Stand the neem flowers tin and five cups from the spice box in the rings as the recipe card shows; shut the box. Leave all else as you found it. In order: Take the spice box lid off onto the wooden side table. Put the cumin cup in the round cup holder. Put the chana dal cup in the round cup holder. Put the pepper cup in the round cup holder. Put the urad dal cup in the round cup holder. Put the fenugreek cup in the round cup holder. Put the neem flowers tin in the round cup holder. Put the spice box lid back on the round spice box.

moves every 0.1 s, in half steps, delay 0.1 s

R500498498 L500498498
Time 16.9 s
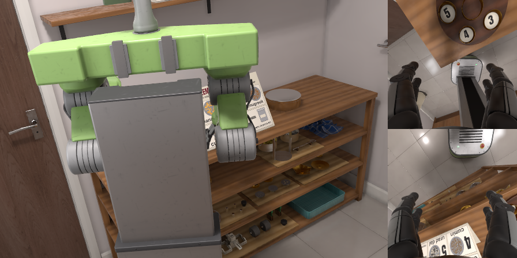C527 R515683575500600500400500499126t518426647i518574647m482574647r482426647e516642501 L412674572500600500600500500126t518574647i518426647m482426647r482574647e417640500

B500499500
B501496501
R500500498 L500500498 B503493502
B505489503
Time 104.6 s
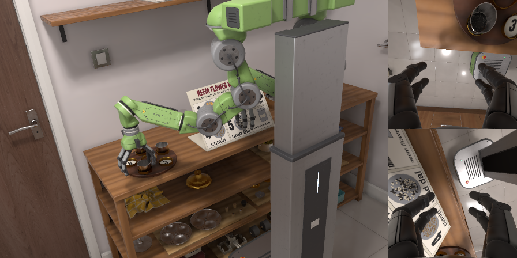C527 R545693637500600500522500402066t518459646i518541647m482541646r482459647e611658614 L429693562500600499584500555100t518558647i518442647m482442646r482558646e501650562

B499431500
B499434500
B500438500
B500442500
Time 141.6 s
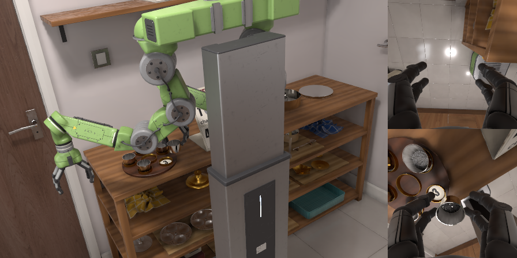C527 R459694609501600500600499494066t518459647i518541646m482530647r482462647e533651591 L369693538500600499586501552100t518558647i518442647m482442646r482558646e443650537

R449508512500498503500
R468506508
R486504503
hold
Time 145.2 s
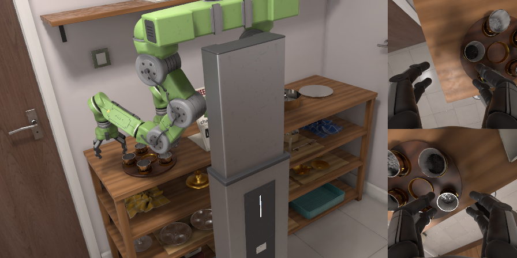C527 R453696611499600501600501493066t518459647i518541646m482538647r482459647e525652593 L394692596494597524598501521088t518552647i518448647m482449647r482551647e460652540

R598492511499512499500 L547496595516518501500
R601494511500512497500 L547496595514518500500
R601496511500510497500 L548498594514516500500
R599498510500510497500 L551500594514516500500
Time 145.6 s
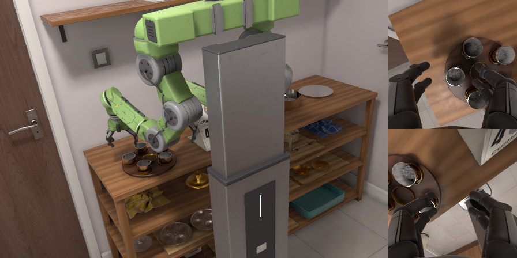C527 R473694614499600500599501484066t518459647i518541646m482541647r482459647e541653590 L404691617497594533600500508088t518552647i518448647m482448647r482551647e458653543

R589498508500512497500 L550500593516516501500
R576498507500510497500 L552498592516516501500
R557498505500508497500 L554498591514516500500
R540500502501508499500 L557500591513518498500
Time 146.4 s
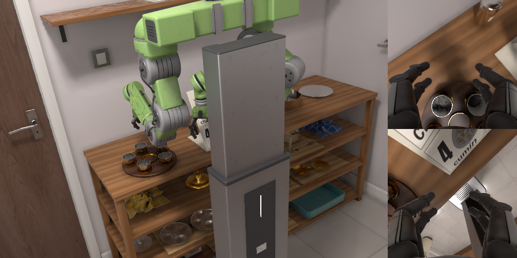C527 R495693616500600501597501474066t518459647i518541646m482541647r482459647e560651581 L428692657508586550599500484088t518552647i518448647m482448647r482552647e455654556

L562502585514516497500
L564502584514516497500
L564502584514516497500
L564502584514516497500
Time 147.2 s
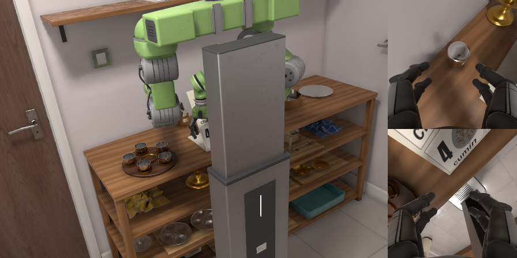C527 R495693616500600501597500474066t518459647i518541646m482541647r482459647e560651582 L456694694523577559593500464088t518552647i518448647m482448647r482552647e456649579

L536500543
L522498527503500500500
L510498513
hold
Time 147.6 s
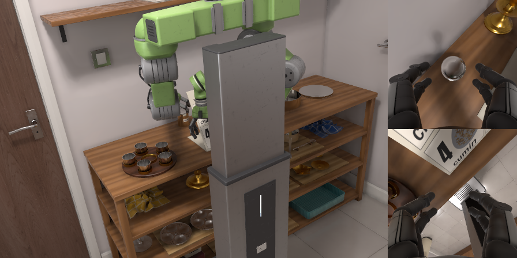C527 R495693617500600501597500475066t518459647i518541646m482541647r482459647e560651581 L463694703524577560593500463088t518552647i518448647m482448647r482552647e458645588

L499498499
hold
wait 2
R500500497
R499500496 L499498496
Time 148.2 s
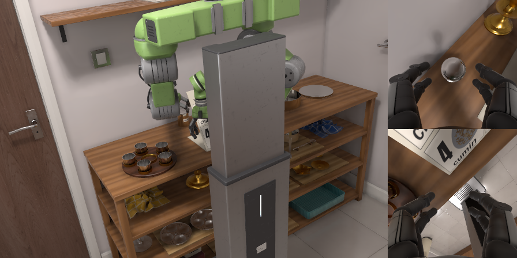C527 R495693616500600501597500474066t518459647i518541646m482541647r482459647e560651581 L463694703524577560593500463088t518552647i518448647m482448647r482552647e458644589

hold
hold
hold
L504514504
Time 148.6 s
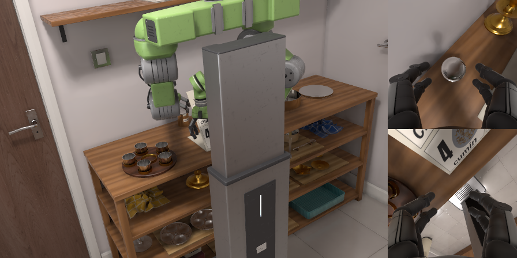C527 R494693616500600501597500474066t518459647i518541646m482541647r482459647e560651582 L462694703524577560593500463088t518552647i518448647m482448647r482552647e458645588

L509530511
L512542514
L509546514
L506542511
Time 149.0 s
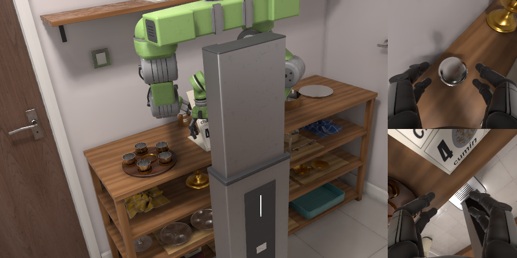C527 R494693616500600501597500474066t518459647i518541646m482541647r482459647e560651582 L464701705524577559593500463088t518552647i518448647m482448647r482552647e458644591

L504534507
R500498497 L504524504
L503516503
hold
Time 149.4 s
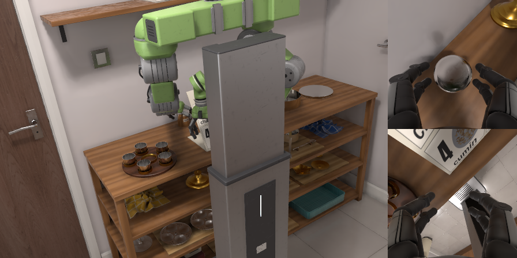C527 R494693616500600501597500475066t518459647i518541646m482541647r482459647e560651582 L465708708524577560593500463088t518552647i518448647m482448647r482552647e458643595

hold
L500498497
hold
Lt500494500i500501500m500502500r500498500
Lt500488500i500507500m500508500r500492500
Lt500487500i500511500m500511500r500489500
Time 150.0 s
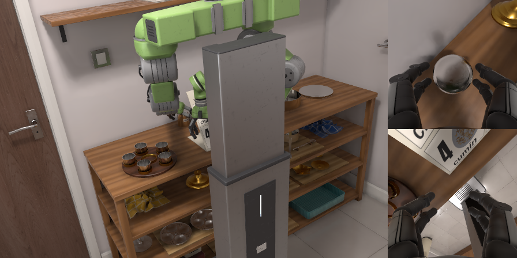C527 R494693616500600501597500474066t518459647i518541646m482541647r482459647e560651582 L465709708524577560593500463087t518551647i518448647m482449647r482551647e458642596

Lt500492500i500511500m500511500r500489500
Li500511500m500512500r500488500
Lt500497500i500512500m500512500r500488500
Lt500491500i500512500m500512500r500488500
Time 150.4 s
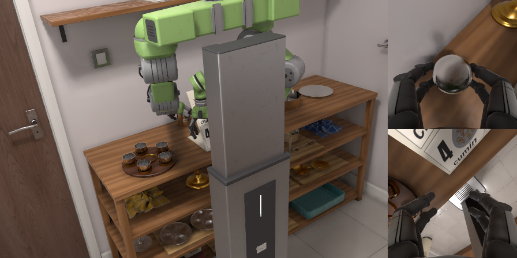C527 R494693616500600501597500474066t518459647i518541646m482541647r482459647e560651582 L465709708524577560593500463063t518539647i518460647m482461647r482539647e458642596

Lt500499499i500501499m500502499r500498499
Lt500491498i500513497m500514497r500486497
Lt500482496i500527492m500527492r500473492
Lt500475494i500534489m500535488r500465488
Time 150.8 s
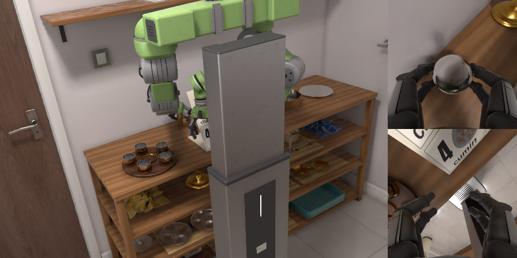C527 R494693616500600501597500474066t518459647i518541646m482541647r482459647e560651582 L465709708524577560593500463058t518538646i518464647m482465647r482535647e458642596

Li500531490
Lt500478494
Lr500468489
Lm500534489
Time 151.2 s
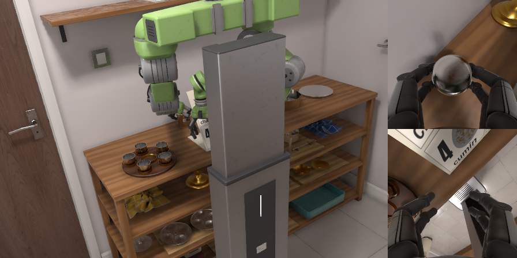C527 R494693616500600501597500474066t518459647i518541646m482541647r482459647e560651582 L465709708524577560593500463052t518535646i518467646m482466646r482532646e458642596

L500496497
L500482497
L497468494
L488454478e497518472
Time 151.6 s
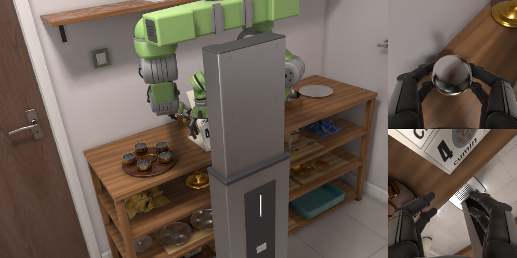C527 R494693616500600500597500474066t518459647i518541646m482541647r482459647e560651582 L465708708524577560593500463052t519535646i518467646m482466646r482532646e458643595

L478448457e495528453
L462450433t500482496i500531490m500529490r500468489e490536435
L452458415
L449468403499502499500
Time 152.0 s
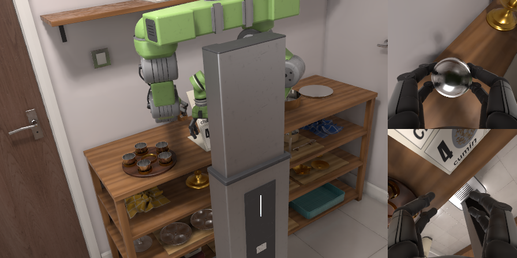C527 R494693616500600500597500474066t518459647i518541646m482541647r482459647e560651582 L460698699523576560593500463049t519532645i518467646m482470646r482531646e457648585

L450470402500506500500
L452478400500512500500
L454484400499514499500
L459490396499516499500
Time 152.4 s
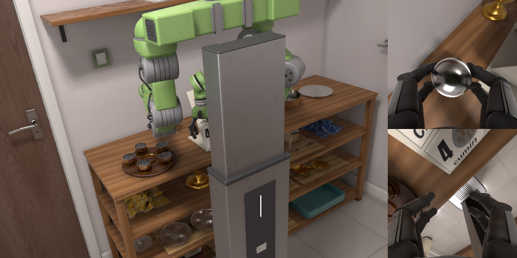C527 R494693616500600500597500474066t518459647i518541646m482541647r482459647e560651582 L450692678526576559591501459049t519532646i518467646m482470646r482531646e455654568

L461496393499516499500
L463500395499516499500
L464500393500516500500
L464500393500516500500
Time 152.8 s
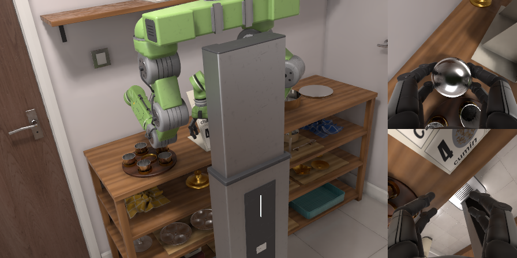C527 R494693616500600500597500474066t518459647i518541646m482541647r482459647e560651582 L441690656533576556586500450049t519532646i518467646m482470646r482531646e456657554

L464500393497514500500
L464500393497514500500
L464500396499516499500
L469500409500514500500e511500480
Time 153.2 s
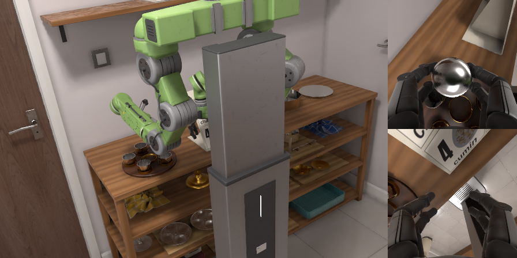C527 R494693616500600500597500474066t518459647i518541646m482541647r482459647e560651582 L433690633538577552581500441049t519532646i518467646m482470646r482531646e459657543

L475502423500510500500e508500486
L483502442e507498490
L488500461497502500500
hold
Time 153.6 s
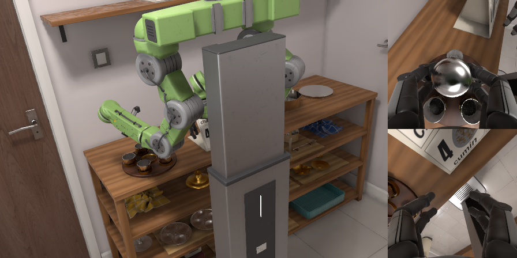C527 R494693616500600501597500474066t518459647i518541646m482541647r482459647e560651582 L427690616541576550576501436049t519532646i518467646m482470646r482531646e462656539

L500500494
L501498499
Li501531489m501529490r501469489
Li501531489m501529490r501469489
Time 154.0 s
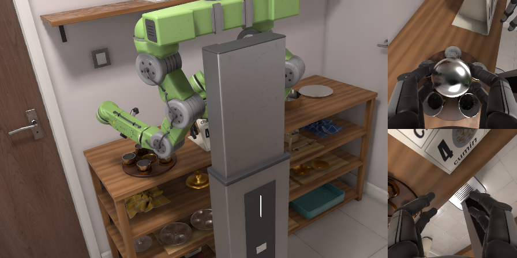C527 R494693616500600501597500474066t518459647i518541646m482541647r482459647e560651582 L427690614541577549576500435049t519532646i518467646m482470646r482531646e462656539

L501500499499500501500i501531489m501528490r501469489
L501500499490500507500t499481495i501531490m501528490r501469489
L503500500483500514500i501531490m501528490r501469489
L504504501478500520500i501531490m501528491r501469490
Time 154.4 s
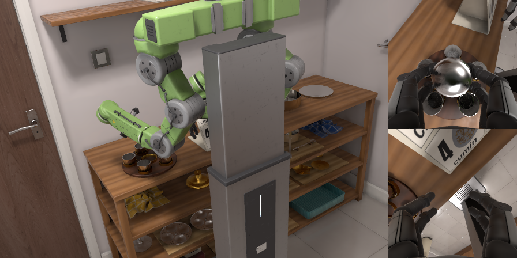C527 R494693616500600501597500474066t518459647i518541646m482541647r482459647e560651582 L427691614540579546576500435049t519532646i518468646m482470646r482531646e462656539

L504510501473500522500i501531490m501529491r501469490
L504518501473500522500i502531490m502529490r502469489
L503524503478500520500i502531490m502529490r502469489
L503526500480500517500i502531490m502529490r502469489
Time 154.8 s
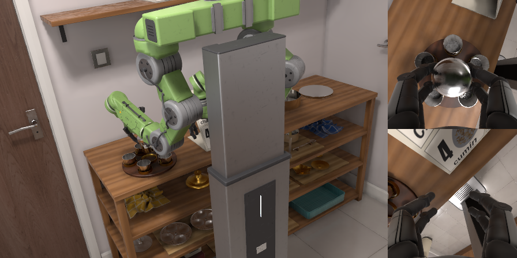C527 R494693616500600501597500474066t518459647i518541646m482541647r482459647e560651582 L427694614527591531576499435049t519532646i518468646m482470646r482531646e461655540

L503526500483500514500i502531490m502529490r502469489
L503516500i502531490m502529490r502469489
L503504500497500503500i502531490m502529490r502469489
Li502531490m502528490r502469489
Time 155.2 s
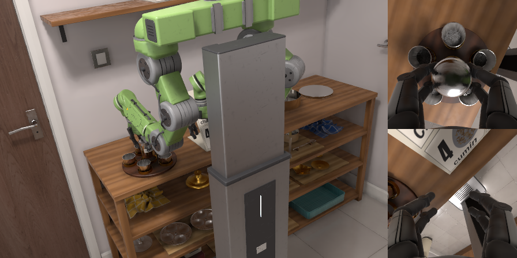C527 R494693616500600501597500474066t518459647i518541646m482541647r482459647e560651582 L427699614517596520576500435049t519532646i518468646m482470646r482531646e461656542

Li502531490m502528490r502469489
Li502531490m502529490r502469489
Li502531490m502529490r502469489
Li502531490m502528490r502469489
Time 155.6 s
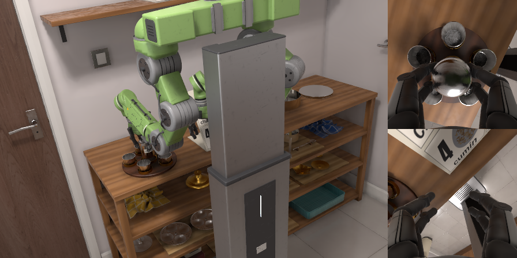C527 R494693616500600501597500474066t518459647i518541646m482541647r482459647e560651582 L427699614517597519576500435049t519532646i518468646m482470646r482531646e461656542

Li502531490m502528490r502469489
Li502531490m502528490r502469489
Li502531490m502529490r502469489
Li502531490m502529490r502469489
Li502531490m502528490r502469489
L501504499i502531490m502528490r502469489
L501516499i502531490m502528490r502469489
L501522499i502531490m502528490r502469489
L501524499501500501500i502531490m502528490r502469489
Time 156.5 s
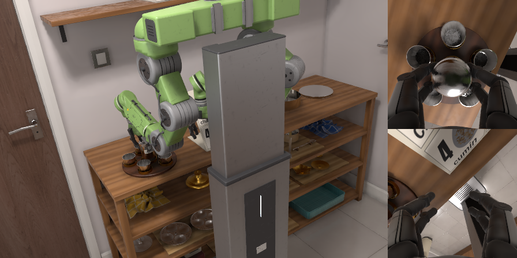C527 R494693616500600501597500474066t518459647i518541646m482541647r482459647e560651582 L427701614517597519576499435049t519532646i518468646m482470646r482531646e461657541

L501520499i502531490m502528490r502469489
L501514499i502531490m502528490r502469489
L501508499i502531490m502529490r502469489
L503504497i502531490m502529490r502469489
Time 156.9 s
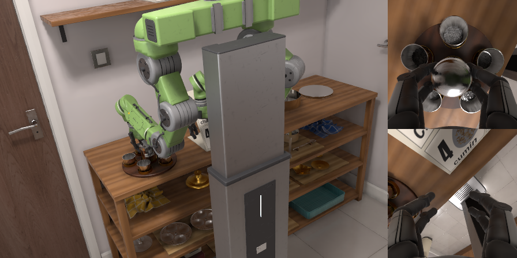C527 R494693616500600501597500474066t518459647i518541646m482541647r482459647e560651582 L427705614517597520576500435049t519532646i518468646m482470646r482531646e462658541

Li503531490m503528491r502469489
Li503531490m503528491r503469489
Li503531490m503528491r503469489
Lt499490498i501516497m501515497r501483496
Lt500499500i500501500m500501500r500499500
Lt500501500i500499500m500499500r500501500
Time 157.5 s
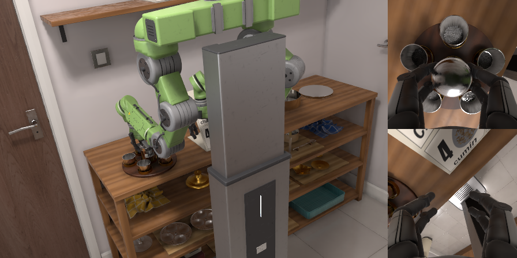C527 R494693616500600501597500474066t518459647i518541646m482541647r482459647e560651582 L427705614516597520576501435049t519532646i518467646m482470646r482531646e462658540

Lt500501500i500499500m500499500r500501500
Lt500502500i500499500m500499500r500502500
Lt500502500i500498500m500498500r500502500
Lt500509500i500491500m500490500r500510500
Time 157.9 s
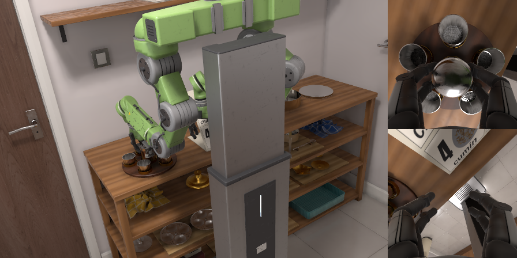C527 R494693616500600501597500474066t518459647i518541646m482541647r482459647e560651582 L427706614516597520576500435054t519535646i518465646m482467646r482534646e462658540

Lt499513500i500489500m500487500r500512500
Lt499509500
Lt500503500r500505500
hold
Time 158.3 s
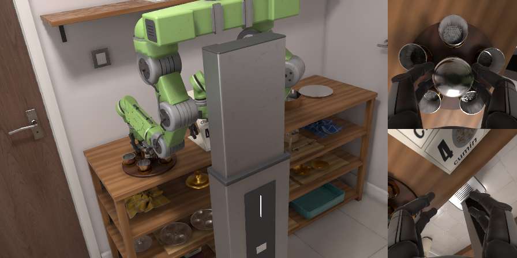C527 R494693616500600501597500474066t518459647i518541646m482541647r482459647e560651582 L427706614517597520576500435075t518547646i518456646m482456646r482544646e462658540

hold
L501488499
L501470499
L501446499499496501500
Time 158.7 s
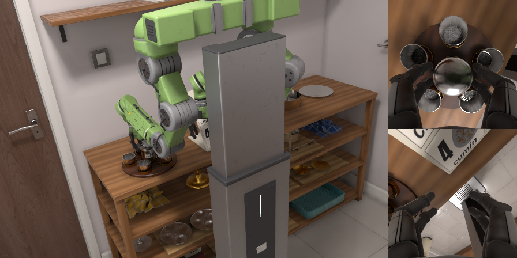C527 R494693616500600501597500474066t518459647i518541646m482541647r482459647e560651582 L427704614516597520576500435077t519547646i518454646m482454646r482546646e462658540

L501424499494490503500
L518420493492484506500e500472503
L548434479487476507500
L574454466486472509500
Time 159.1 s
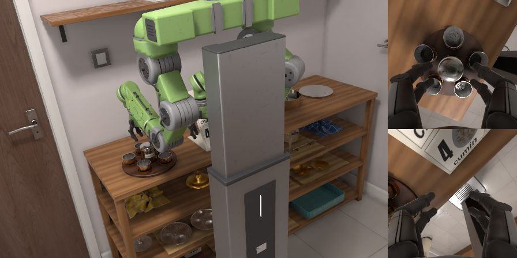C527 R494693616500600501597500474066t518459647i518541646m482541647r482459647e560651582 L430689613511598517582501443077t519547646i518454646m482454646r482546646e462653541

L591474457485472507500
L594486455483472506500
L588492457485470505500
L576494465486474503500
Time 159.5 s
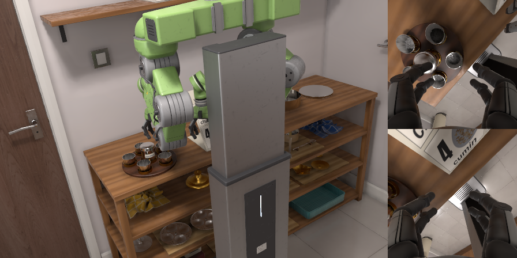C527 R494693616500600501597500474066t518459647i518541646m482541647r482459647e560651582 L448684604502600508592501462077t519547646i518454646m482454646r482546646e467647530

L559496474487480502500e493480482
L538498481490486502500
L517500491
hold
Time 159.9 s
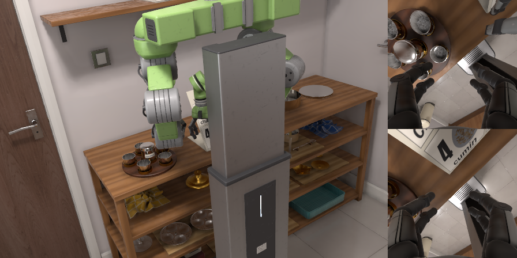C527 R494693616500600501597500474066t518459647i518541646m482541647r482459647e560651582 L459683599499600501597501474077t519547646i518454646m482454646r482546646e465642525

hold
hold
B500499500
B500496500
B500491500
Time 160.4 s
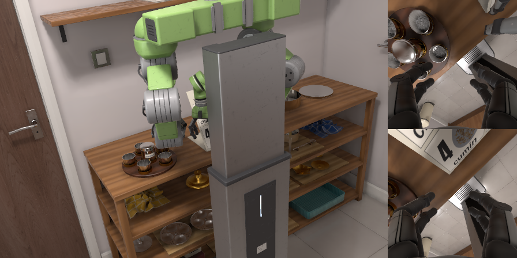C527 R494693616500600501597500474066t518459647i518541646m482541647r482459647e560651582 L459683599500600500597500474077t519547646i518454646m482454646r482546646e465642525

B499486500
B499481500
B499476500
B498471500
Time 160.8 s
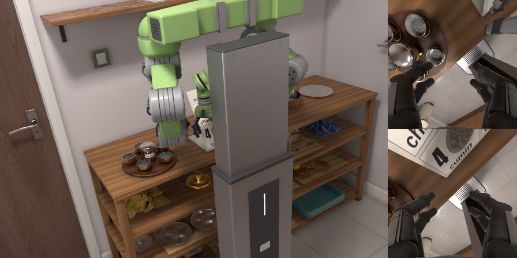C527 R499693618500600501597500475066t518459647i518541646m482541647r482459647e565651584 L463683601500600500597500474077t519547646i518454646m482454646r482546646e470642528

B498467500
B498464500
B498460500
B497456500
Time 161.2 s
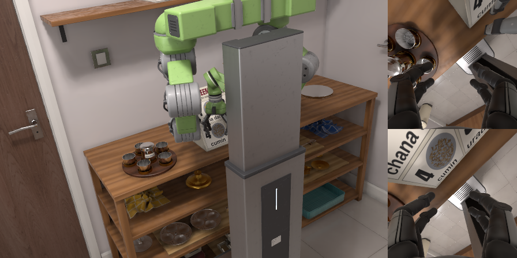C527 R511693625500600501597500474066t518459647i518541646m482541647r482459647e578651591 L476683608500600500597500474077t519547646i518454646m482454646r482546646e483642534

B497451500
B497448500
B497445500
B497442500
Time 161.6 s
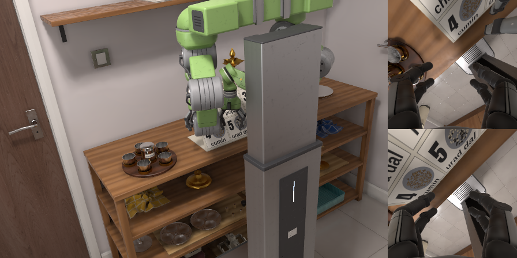C527 R530693634500600501597500475066t518459647i518541646m482541647r482459647e596651600 L494683617500600500597500474077t519547646i518454646m482454646r482546646e501642543

B497439500
B497438500
B497436501
B496434501
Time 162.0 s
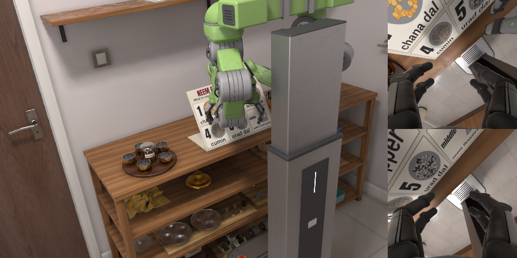C527 R553693646500600501597500474066t518459647i518541646m482541647r482459647e619651612 L518683629500600500597500474077t519547646i518454646m482454646r482546646e524642555

B496432500
B496431500
B497431500
B496430500
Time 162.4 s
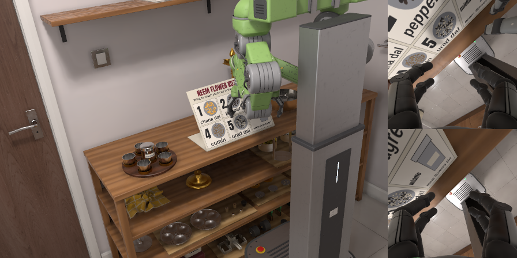C527 R579693660500600501597500475066t518459647i518541646m482541647r482459647e645651625 L543683642500600500597500475077t519547646i518454646m482454646r482546646e550642569

B496430500
B496430500
B497431500
B496432500
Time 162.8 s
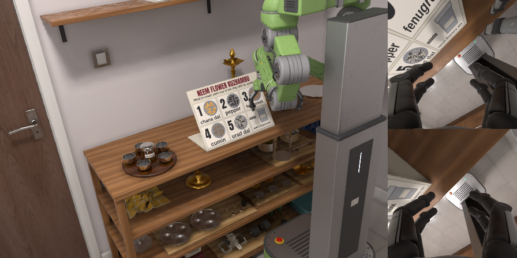C527 R606693674500600501597500475066t518459647i518541646m482541647r482459647e672651639 L571683656500600500597500475077t519547646i518454646m482454646r482546646e577642583

B496433500
B496435500
B497437500
B497439500
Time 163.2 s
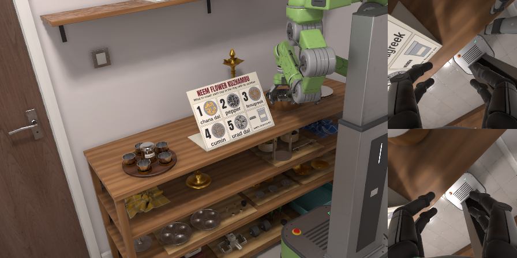C527 R632693687500600501597500475066t518459647i518541646m482541647r482459647e698651653 L597683670500600500597501475077t519547646i518454646m482454646r482546646e603642596

B497442500
B497445500
B497448500
B497451500
